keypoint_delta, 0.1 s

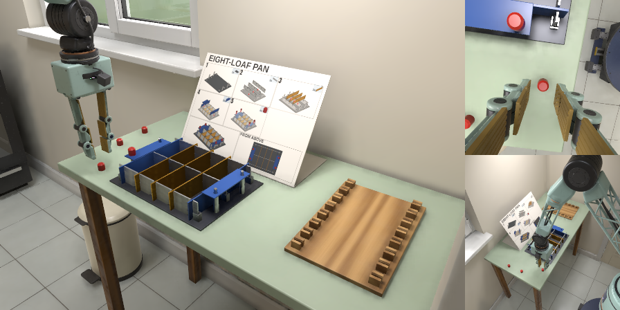R -375 470 929, 0 100 0, -63 0 -78, 38. Base. Camera 542, 0 47 88, 100 1 0

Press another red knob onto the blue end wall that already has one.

R501500499498499501498499501 B500500500
